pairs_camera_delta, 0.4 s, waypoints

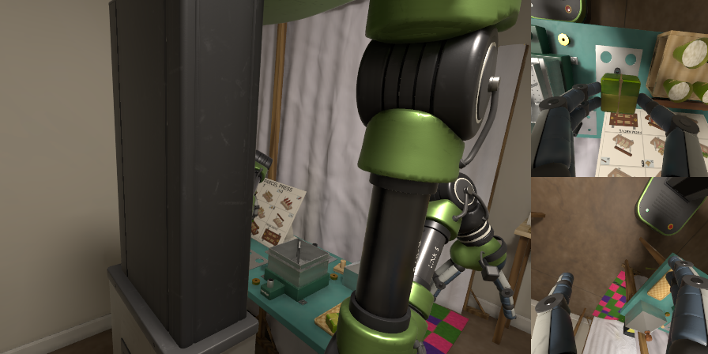R 400 255 614, -1 97 26, -97 -8 23, 126, tips 0 -75 146, 12 74 147, -12 74 147. L -81 149 1241, -6 97 23, -65 -21 73, 46, tips 0 31 145, 12 -32 146, -12 -32 146. Base. Camera 1436, 6 -97 -23

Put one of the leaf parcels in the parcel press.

R: position x=+1 y=+1 z=-1 thumb thumb_x=+0 thumb_y=+1 thumb_z=+0 index index_x=+0 index_y=+0 index_z=+0 middle middle_x=+0 middle_y=+0 middle_z=-1 | L: position x=+1 y=-1 z=-1 rotation rx=+0.1 ry=+0.0 rz=+0.1 grip=-15 thumb thumb_x=+0 thumb_y=-23 thumb_z=-7 index index_x=+0 index_y=+19 index_z=-4 middle middle_x=+0 middle_y=+21 middle_z=-6 | base forward=+0 left=+31 turn_left=+0.0
